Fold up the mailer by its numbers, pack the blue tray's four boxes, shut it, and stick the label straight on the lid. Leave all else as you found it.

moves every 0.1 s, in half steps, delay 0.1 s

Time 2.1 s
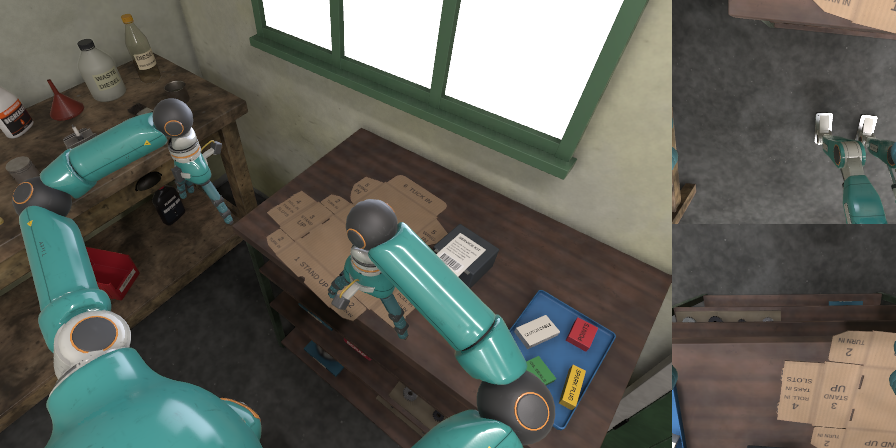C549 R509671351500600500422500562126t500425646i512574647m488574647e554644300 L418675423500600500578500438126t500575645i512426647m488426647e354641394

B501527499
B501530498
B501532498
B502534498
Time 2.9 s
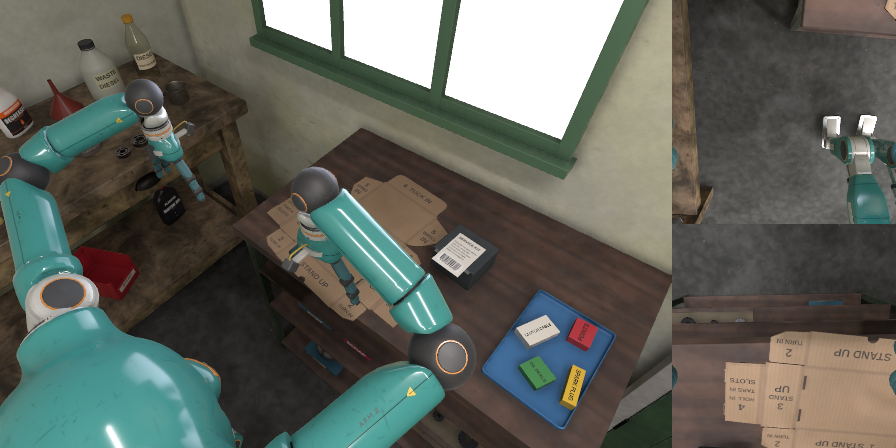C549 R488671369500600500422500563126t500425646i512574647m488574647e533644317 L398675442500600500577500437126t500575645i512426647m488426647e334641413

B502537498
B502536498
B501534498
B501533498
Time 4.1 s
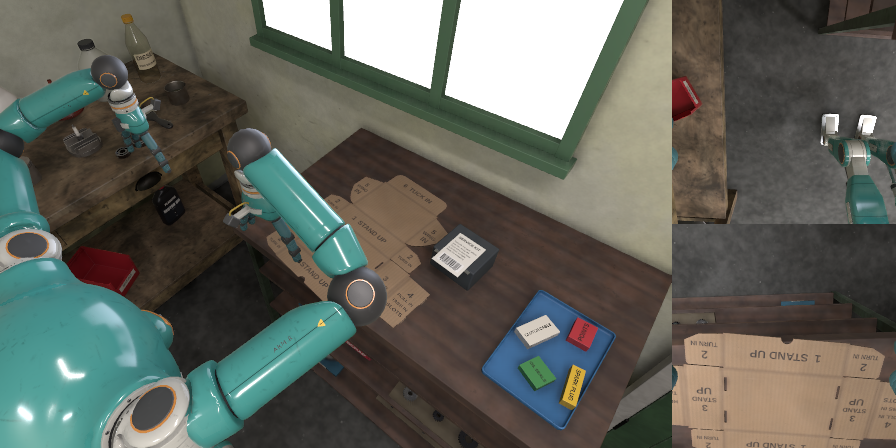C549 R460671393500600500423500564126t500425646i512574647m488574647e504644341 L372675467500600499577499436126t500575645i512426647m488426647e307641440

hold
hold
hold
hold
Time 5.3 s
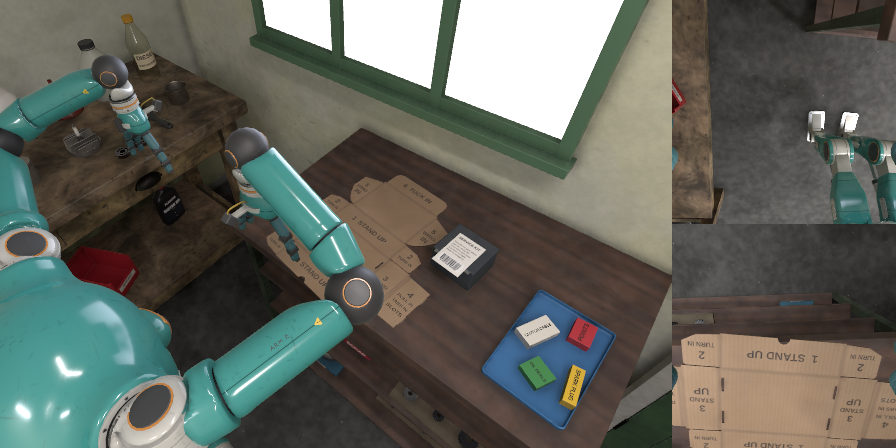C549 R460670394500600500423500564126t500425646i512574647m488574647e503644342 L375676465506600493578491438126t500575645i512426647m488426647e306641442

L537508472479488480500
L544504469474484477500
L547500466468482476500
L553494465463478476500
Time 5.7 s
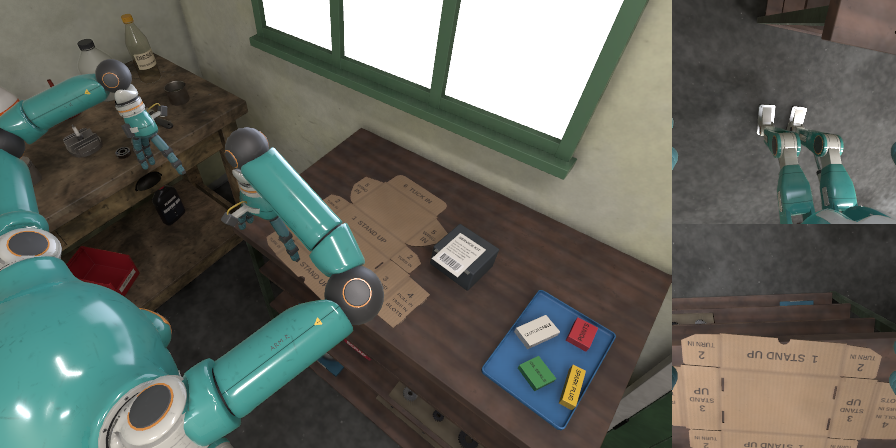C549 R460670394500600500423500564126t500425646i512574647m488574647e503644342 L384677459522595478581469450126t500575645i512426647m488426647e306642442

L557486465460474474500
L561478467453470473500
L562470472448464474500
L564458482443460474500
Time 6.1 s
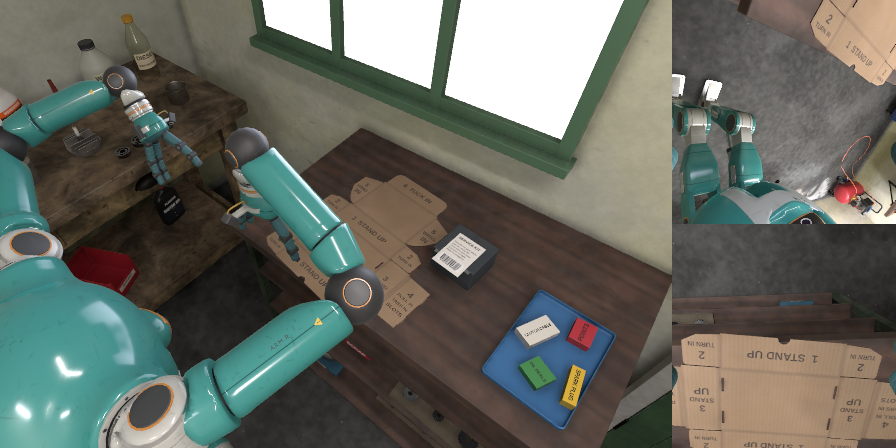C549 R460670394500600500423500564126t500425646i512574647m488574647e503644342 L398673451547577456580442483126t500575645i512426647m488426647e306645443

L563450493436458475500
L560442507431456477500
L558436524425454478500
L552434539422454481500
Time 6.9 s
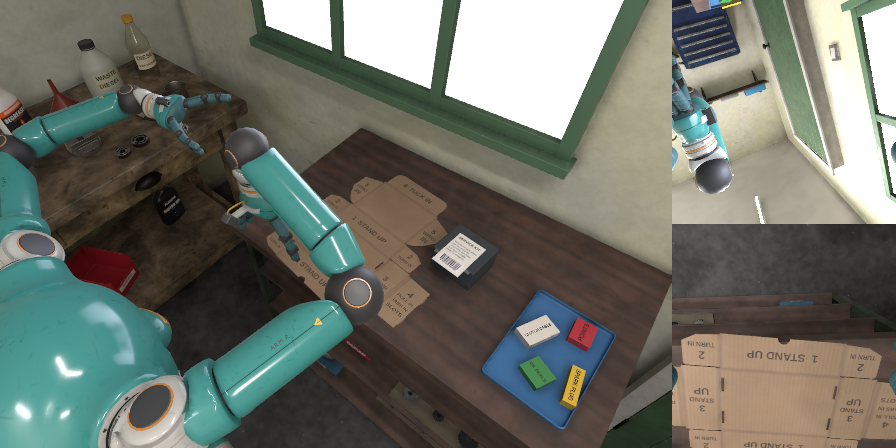C549 R460670394500600500423500564126t500425646i512574647m488574647e503644342 L422645464593499464534473590126t500575645i512426647m488426647e305652443

L515470590403470487500
L510482592400476487500
L506500587401480486500
L504510586399484485500e508526506
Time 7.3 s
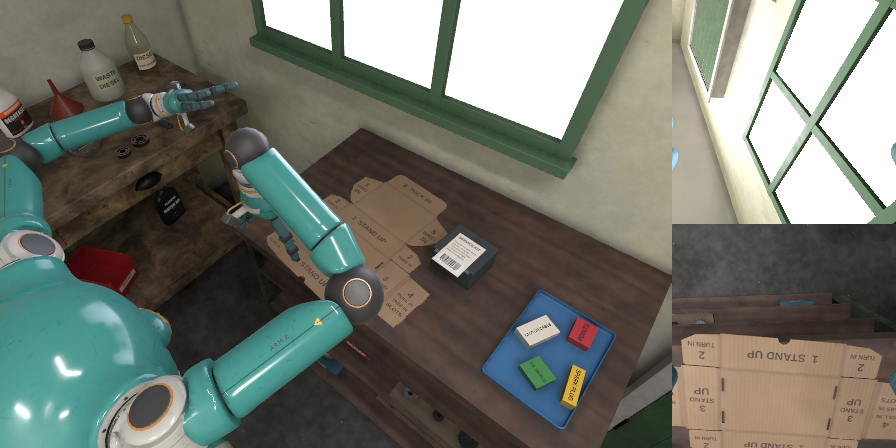C549 R460671394500600500423500564126t500425646i512574647m488574647e503644342 L424640485596474496515543589126t500575645i512426647m488426647e306656445

L503526579401490486500e507522504
L503536570403492487500e509524505
L503544563404494485500e511524506
L506568553404496485500e512532507
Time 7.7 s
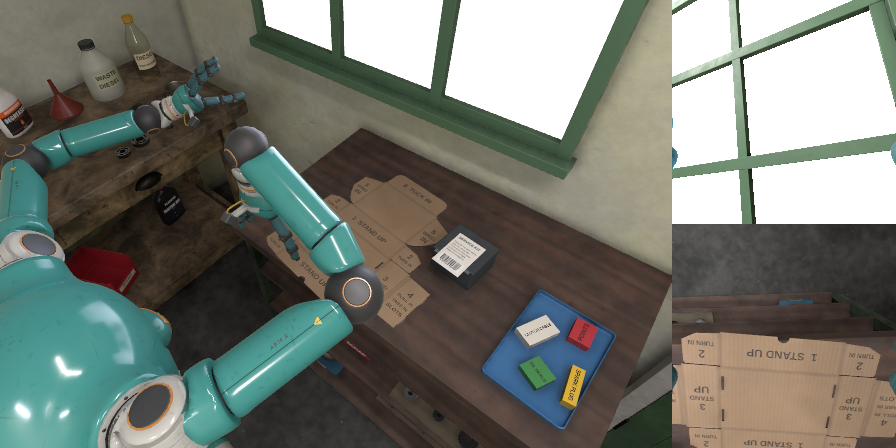C549 R460670394500600500423500564126t500425646i512574647m488574647e503644342 L425647503592472526518591537126t500575645i512426647m488426647e308661446

L506566544406498486500
L508570532412500487500
L508574523414502486500
L510574512418502488500e508520502
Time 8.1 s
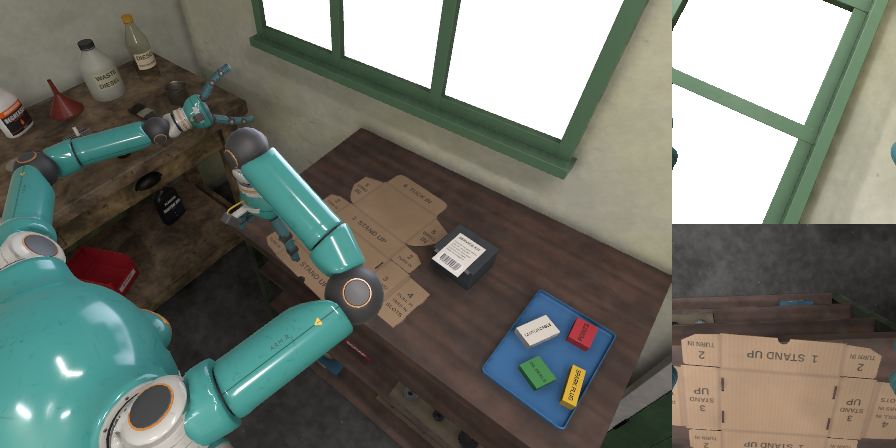C549 R460670394500600500423500564126t500425646i512574647m488574647e503644342 L426663511590486542529591469126t500575645i512426647m488426647e310667447

L512568504424502489500
L512566495430504490500
L510560490435504490500
L510554485438504492500
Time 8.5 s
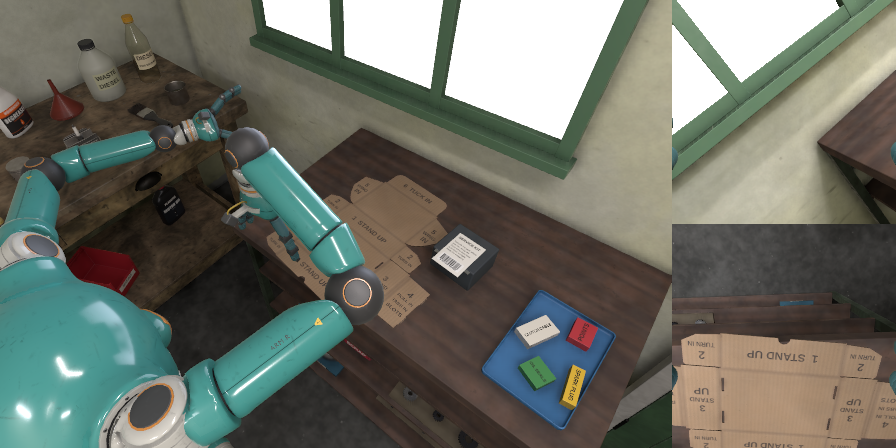C549 R460670394500600500423500564126t500425646i512574647m488574647e503644342 L428678511590503544534557425126t500575645i512426647m488426647e312672447

L511546483446504491500
L509540482454504493500
L509534482460504494500
L508524484466504496500
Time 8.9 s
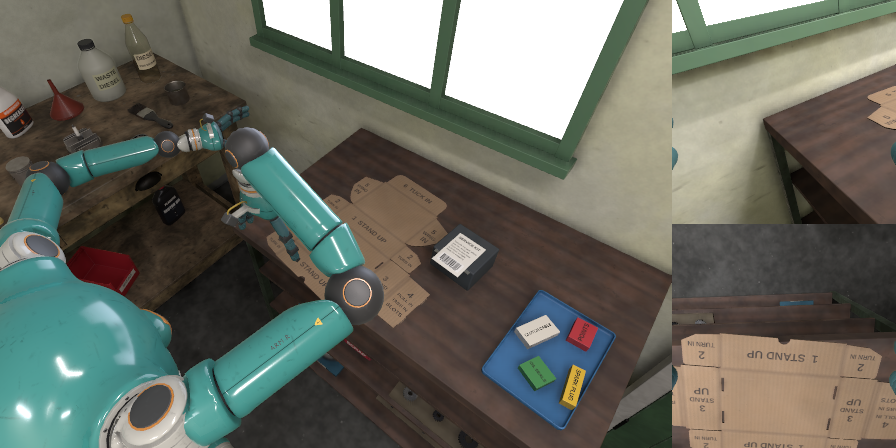C549 R460671394500600500423500564126t500425646i512574647m488574647e503644342 L431688507592513538535520408126t500575645i512426647m488426647e313675447

L506520485472502497500
L504514488481502497500
L502508492488502498500
hold
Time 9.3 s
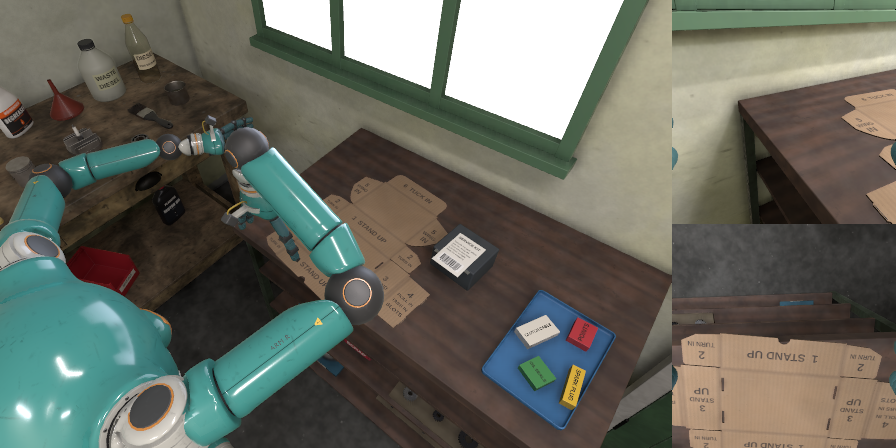C549 R460670394500600500423500564126t500425646i512574647m488574647e503644342 L432692504593517533533502406126t500575645i512426647m488426647e314677447

hold
hold
Lt500504498i500496498m500496498
Lt500513492i500487493m500487493
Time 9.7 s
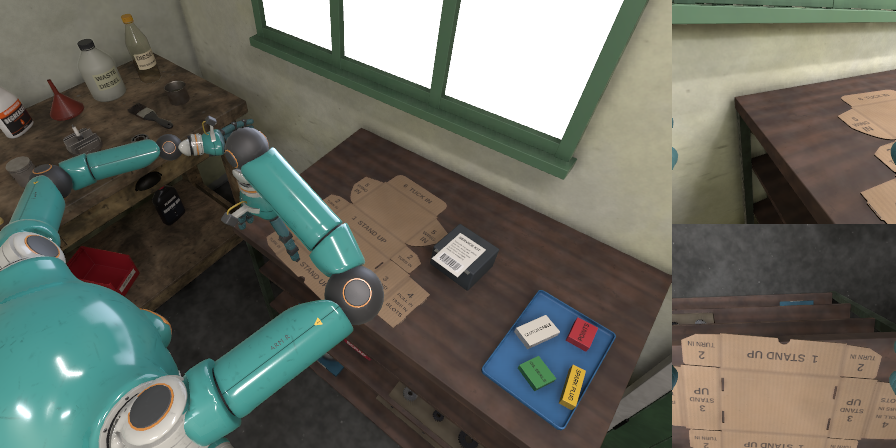C549 R460670394500600500423500564126t500425646i512574647m488574647e503644342 L432693504593518533533500406126t500575645i512426647m488426647e314677447

Lt500521485i500478487m500478487
Lt500523483i500476485m500476485
Lt500515487i500483488m500483488
hold
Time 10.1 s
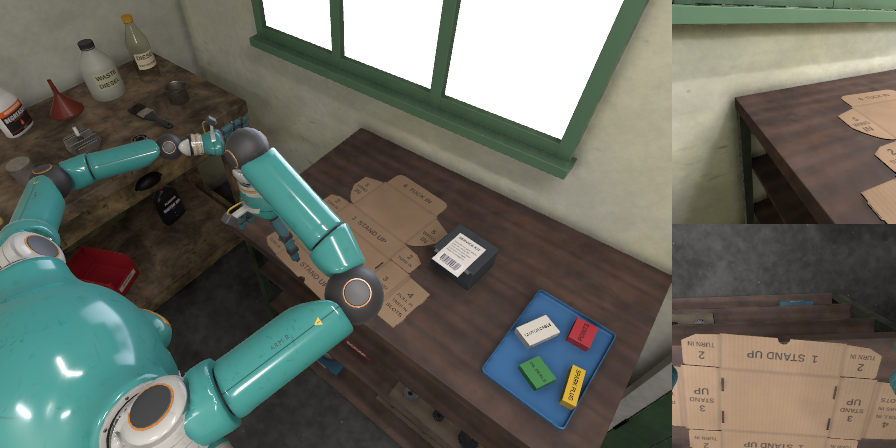C549 R460670394500600500423500564126t500425646i512574647m488574647e503644342 L432693504593518533533500406126t500598630i512402633m488402633e314677447

hold
Lt500501499
hold
Rt500496498i500504498m500504498
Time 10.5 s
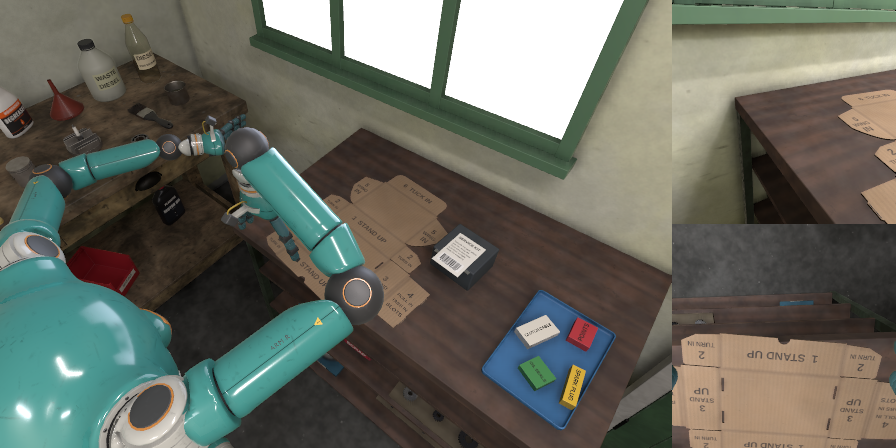C549 R460670394500600500423500564126t500425646i512574647m488574647e503644342 L432693504593518533533500406126t500602626i512398629m488398629e314677447

Rt500487492i500514493m500514493
Rt500479486i500522487m500522487
Rt500478483i500524484m500524484
Rt500485487
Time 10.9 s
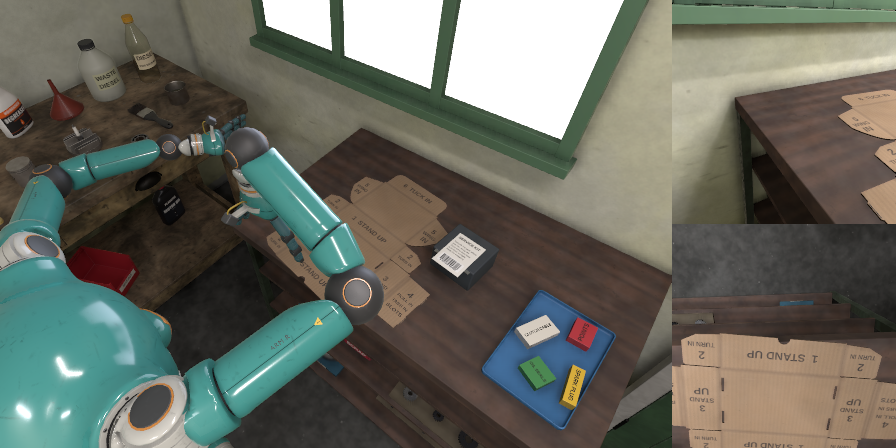C549 R460670394500600500423500564126t500409636i512590638m488590638e503644342 L432693504593518533533500406126t500602626i512398629m488398629e314677447

hold
Rt500497497
hold
R504504502501500498500
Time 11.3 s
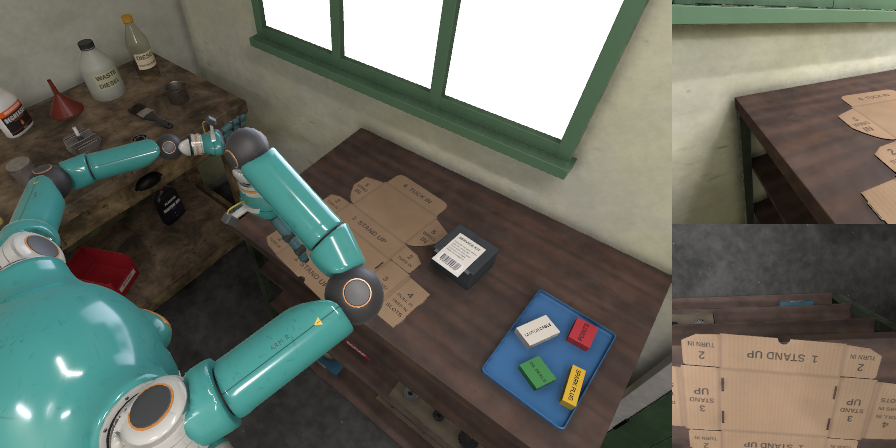C549 R460670394500600500423500564126t500399626i512602629m488602629e503644342 L432693504593518533533500406126t500602626i512398629m488398629e314677447

R530530512509504491500e513484471 L502502501
R563562522518506483500e529474438
R582576525525506479500e530488435 L502502501
R583578526526508477500e526512448 L501502503
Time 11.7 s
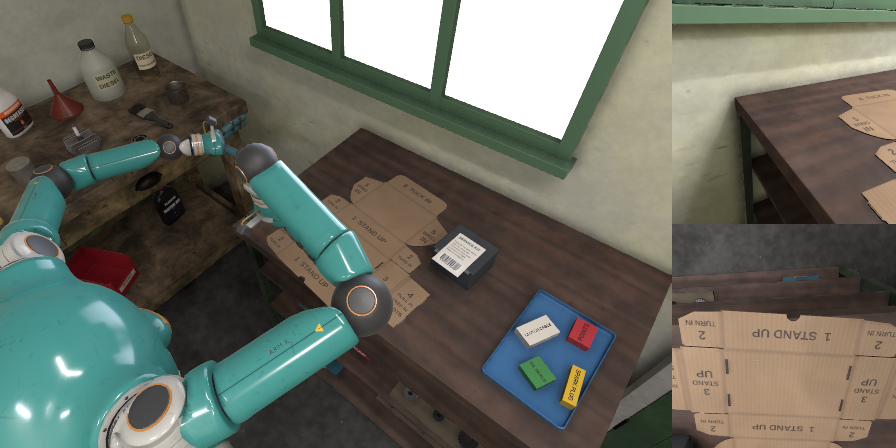C549 R469680397509599509425501566126t500398626i512602629m488602629e506641335 L432693504593518533533500406126t500602626i512398629m488398629e314678447

R582578528527508476500
R580578529526506477500 L498500504
R581584527524508476500e520562472 L500510500
R582580528527508476500e515558472 L502502501
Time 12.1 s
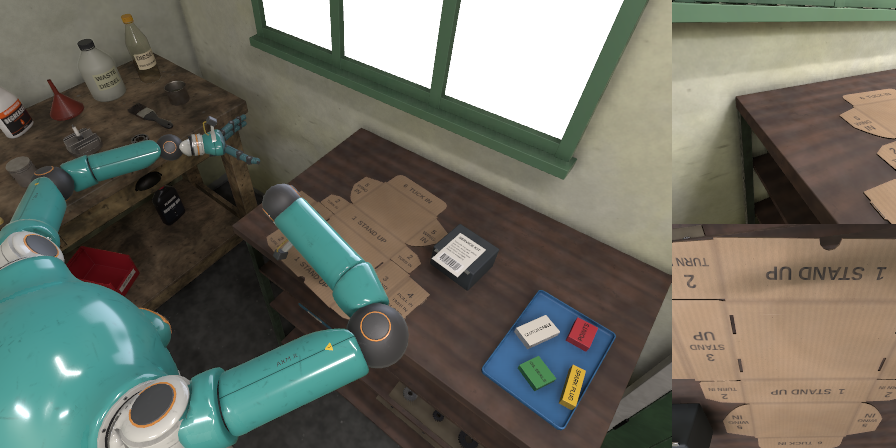C549 R488697404527592527429500570126t500398626i512602629m488602629e511647326 L432694504593518533533500406126t500602626i512398629m488398629e314679447

R580580529526508477500
R578576528526508477500 L501500503
R569576523522506480500
R553564519517506484500 L501500503
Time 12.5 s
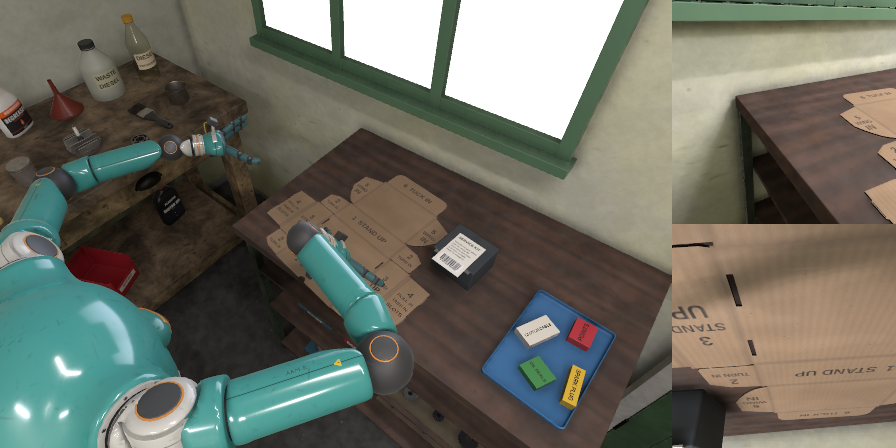C549 R506714410544580541433498574126t500398626i512602629m488602629e514659321 L432694504593518532533500406126t500602626i512398629m488398629e315680447

R530552512510504490500 L500500504
R513542505505502496500
R504536502 L499502502
R500534500
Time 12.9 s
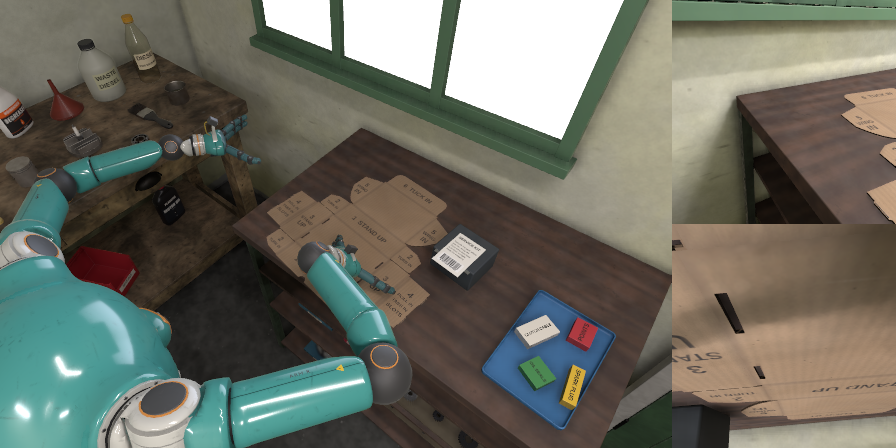C549 R512725413549574545434498575126t500398626i512602629m488602629e514668320 L432694505593517533533500406126t500602626i512398629m488398629e315680447

R500522500 L502502501
hold
hold
hold
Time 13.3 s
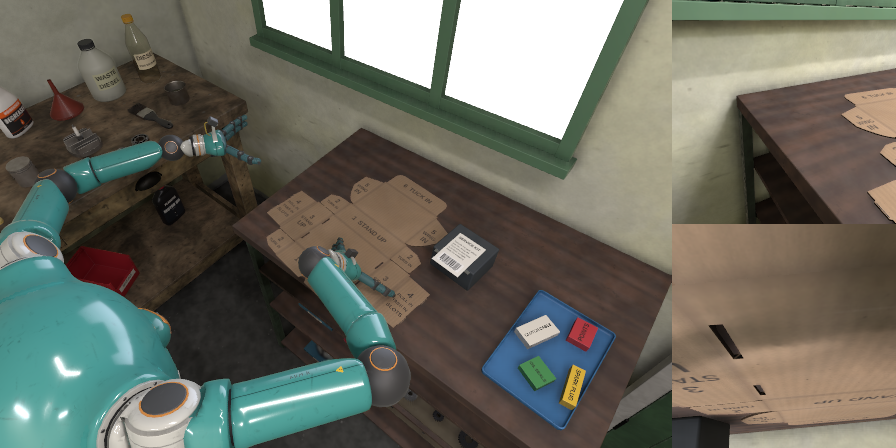C549 R512728413549574546434497575126t500398625i512603628m488602629e513670320 L433694505593517533533500406126t500602626i512398629m488398629e315681446

L500500500
R497510501 L499502502
R481512510500494500500i500499501 L499512511
R462512520500488500500 L499524522
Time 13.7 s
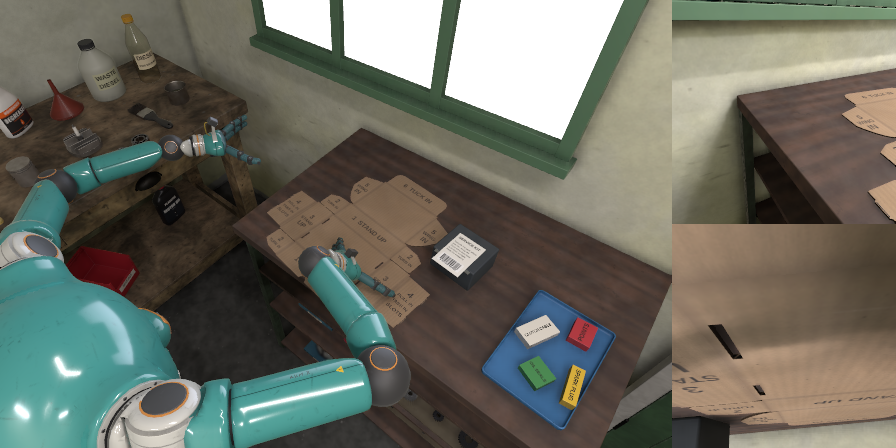C549 R512728413549574546434497575126t500398625i512603628m488602629e513670320 L432695506593517533533501406126t500602626i512398629m488398629e315681446

R451514528497484501500 L496530529e518540496
R447514531497484501500e490504531 L496532529e518536496
R448514529497484501500i500499501 L497530528
R448516529497484501500 L497528528
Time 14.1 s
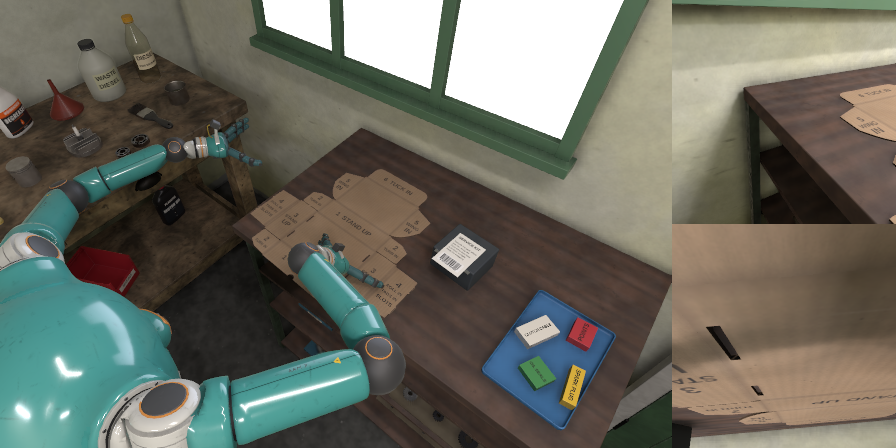C549 R502728419544574551427497568126t500397625i512603628m488602629e512671325 L432701511593517532533500406126t500602626i512398629m488398629e319689445

R448516529498482499500t500502501 L497532528
R446516528498482499500 L496530529
R446518528497482501500 L496528529
R448518529497482501500i500498501 L497528528
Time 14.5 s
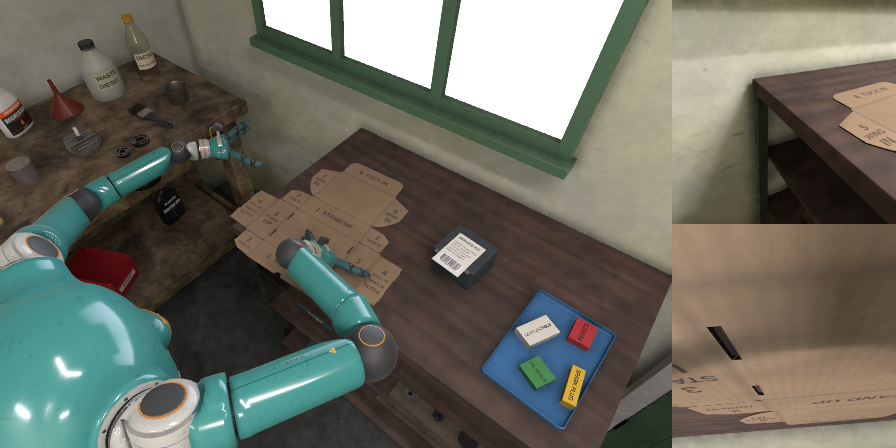C549 R492728425539574555420497560126t500398625i512603628m488602629e509672331 L430708517593517532533500406126t500602626i512398629m488398629e325696444

R448520529499482502500 L498530529
R448520529500482500500 L498530529
R446522528498482499500e482506534 L496530529
R446524530497482501500 L496530529
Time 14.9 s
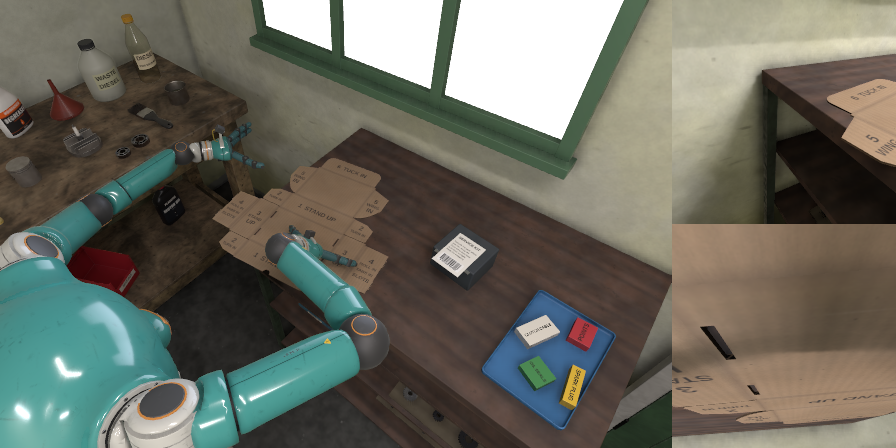C549 R482727432532573560414497551126t500398625i512601630m488602629e506673336 L429714523593517532533500405126t500602626i512398629m488398629e331700444

R446524528496482500500i500501499 L496530529
R449524527496484500500 L497528528
R464526517498488499500i500502499 L500520518
L501508507
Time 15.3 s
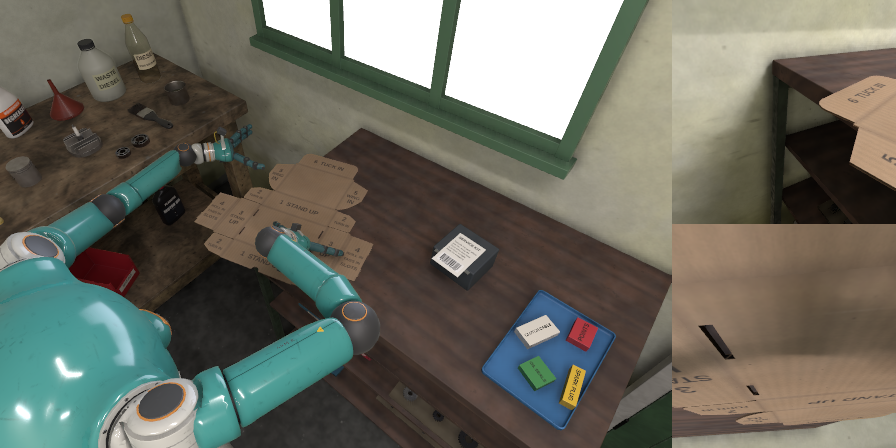C549 R472728438526574562409497541126t500398625i512601630m488602629e503673343 L428720528593517532533500405126t500602626i512398629m488398629e339702444

R491524500t500502502i500502499
Ri500501499
hold
Ri500502498
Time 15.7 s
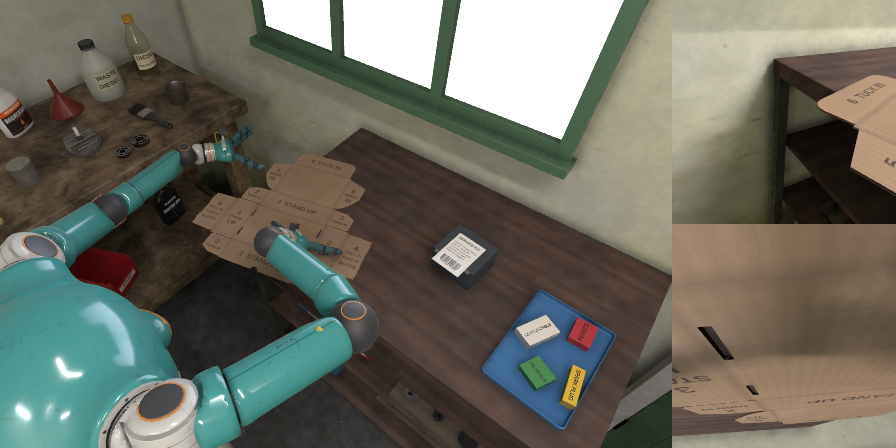C549 R472728438526573563409497541126t500397625i512601629m488602629e502673343 L428720529593517532533500406126t500602626i512398629m488398629e340702444

Rt500503502 L501504503
hold
hold
Rt500503502i500502498 L500502504
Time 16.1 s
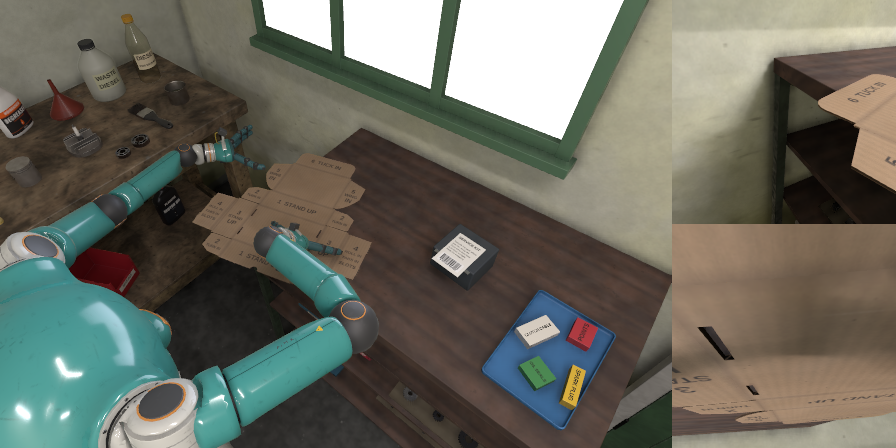C549 R472728438526573563409497541126t500398625i512602629m488602629e502673343 L428720529593517532533500406126t500602626i512398629m488398629e341702444

hold
hold
L493552496500498500500
Ri500503497 L486596488500496500500
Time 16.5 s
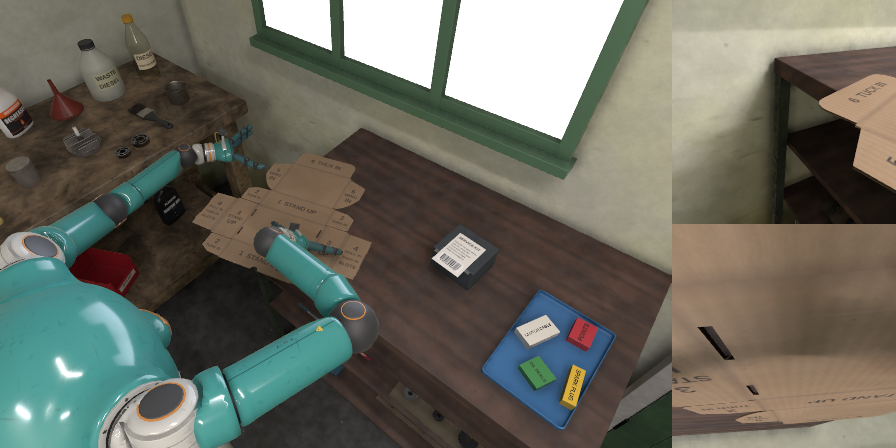C549 R472728438526573563409497541126t500398625i512601629m488602629e502673343 L428721529593517533533501406126t500602626i512398629m488398629e341701444

L500592482
L522558480500498500500
Ri500504497 L544528478
L552502480e512502495
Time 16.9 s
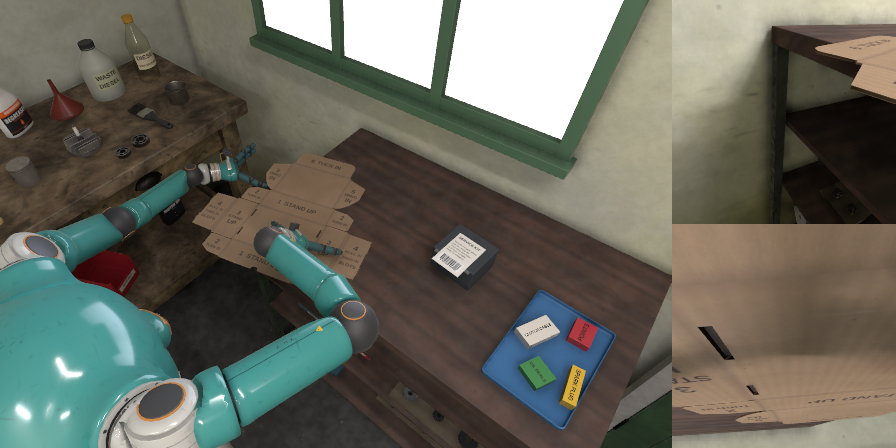C549 R472728438526573563409497541126t500398625i512601629m488602629e502673343 L430738524592517535535501406126t500602626i512398629m488398629e345709439

L546474486499502502500
Rt500504502 L535452494498506504500
L537440495497518505500
Ri500501499 L542434489498526508500
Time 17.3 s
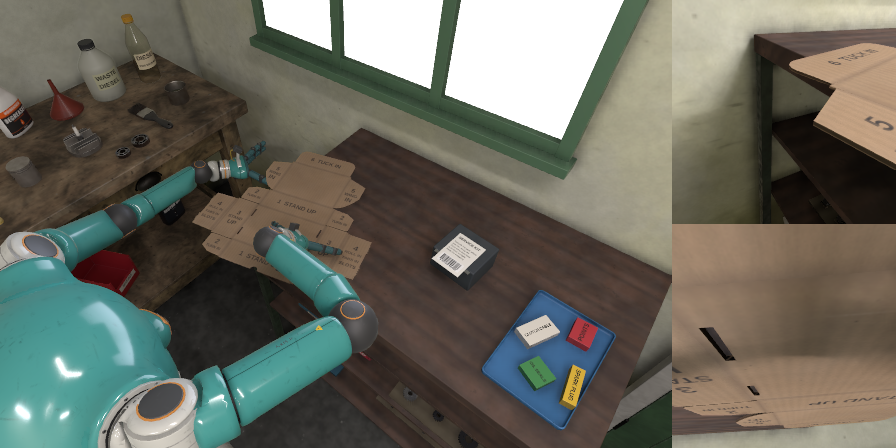C549 R472728438526573563409498541126t500398625i512604627m488602629e502673344 L440731521593519531531501405126t500602626i512398629m488398629e346707440

Ri500499500 L543438471497532510500
L538444454496534512500
Rt500502502 L526462439497534514500t500501499
R494524499i500499500 L513480430499534520500
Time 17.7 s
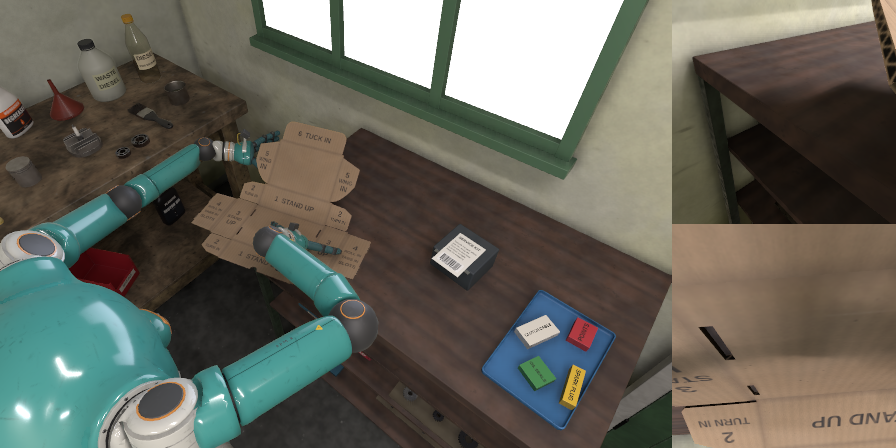C549 R472728438526573563409498540126t500399626i512603628m488602629e502673344 L448718513596526507507501400126t500601627i512398629m488398629e352696446

L505496428499534522500
L499506429502530522500t500503498
L493510437504522518500t500504497e469488506
L488508446506514514500
